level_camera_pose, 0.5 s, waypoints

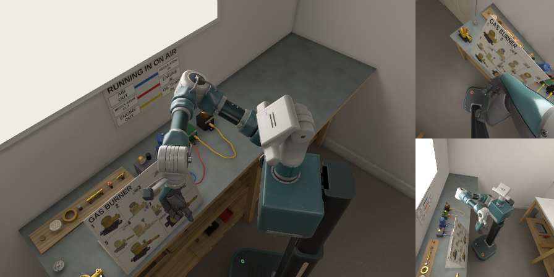R -95 853 414, 46 79 -41, -69 61 39, 40, tips 15 19 124, 21 74 126, 4 74 125, -12 75 122, -28 76 109. Base. Camera 1227, -2 77 64, 100 3 0
R476713354546579459431561539040t500500500i500500500m500500500r500500500l500500500 B500500500

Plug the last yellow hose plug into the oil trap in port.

R477713353546578459432561540041 B471518500
